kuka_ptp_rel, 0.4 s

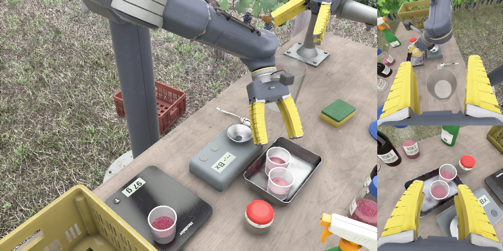R joints 100 16 -126 95 -157 96 97, 732 -176 988, 61 -43 -66, -58 -82 0, 72. L joints 83 43 -83 92 157 -64 132, 608 72 1140, -11 -89 -45, -99 11 2, 110. Camera 946 -769 1595, -47 55 -69, 77 64 -1

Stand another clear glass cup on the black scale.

R: PTP_REL {A1 -3.41, A2 0.26, A3 -0.05, A4 -4.30, A5 -1.21, A6 -2.99, A7 -0.19}
R: GRIP(60.4)
